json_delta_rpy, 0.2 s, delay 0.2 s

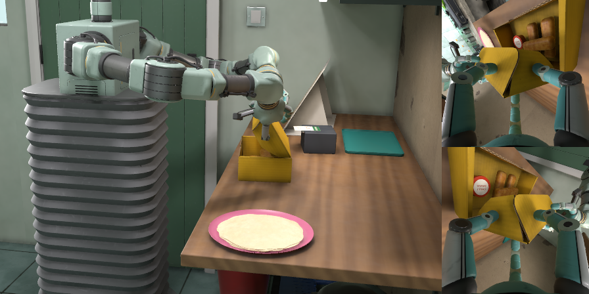R 558 -96 169, 0 79 -62, 12 61 78, 67, tips 0 -41 147, 37 22 147, -35 20 147. L 545 72 169, 12 -78 -62, -21 59 -78, 67, tips 0 41 147, 37 -22 147, -35 -20 147. Base. Camera 639 -1704 558, -13 95 -28, 99 14 2

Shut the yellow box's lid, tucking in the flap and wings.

{"right": {"position": {"x": -9.3, "y": -1.8, "z": -17.2}, "rotation": {"roll": -3.7, "pitch": -10.9, "yaw": 6.6}, "grip": 0.45, "index": {"index_x": -1.6, "index_y": -0.9, "index_z": -0.9}}, "left": {"position": {"x": -9.8, "y": 0.6, "z": -17.1}, "rotation": {"roll": 5.7, "pitch": -10.2, "yaw": -6.5}, "grip": 0.46}}
